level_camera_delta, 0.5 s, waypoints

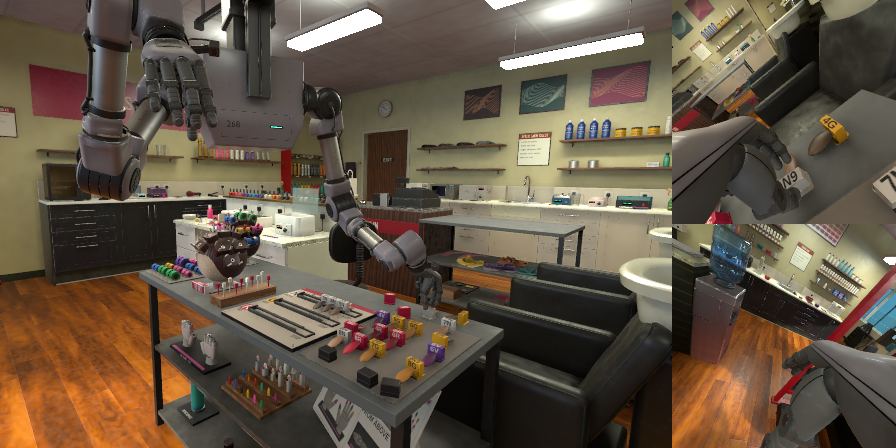R -204 -73 540, 14 99 0, 48 -7 -88, 96, tips 15 -12 123, 26 105 124, 5 106 125, -16 106 122, -40 102 103. L 300 385 1090, 0 100 0, -71 0 -71, 32, tips 15 -23 124, 23 -70 125, 5 -70 125, -11 -40 66, -27 -38 60. Base. Camera 431, 0 13 99, 100 -1 0

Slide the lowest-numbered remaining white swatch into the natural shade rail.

R500501500500500501500 L500514500500500500484t500493500i500510500m500510500r500500500l500500498 B500500500
